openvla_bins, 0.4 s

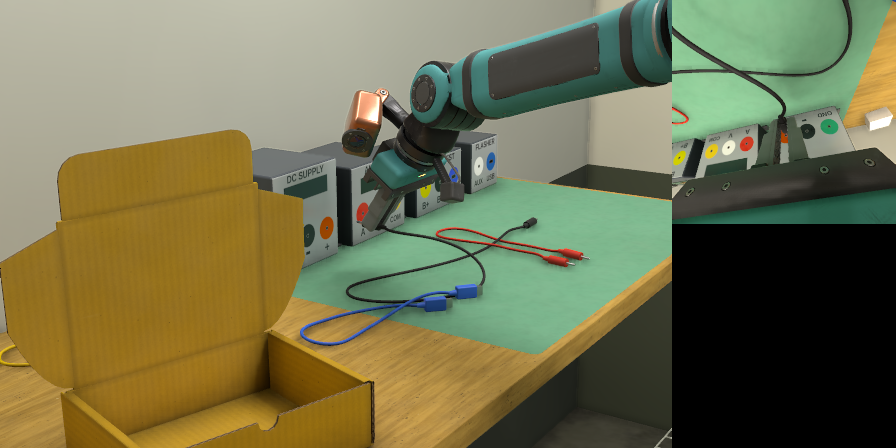R 56 -7 1473, -41 70 59, -64 24 -73, 11. Base. Camera 1340, -2 -96 -28

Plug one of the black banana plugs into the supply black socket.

99 138 140 128 126 127 0 128 128 128
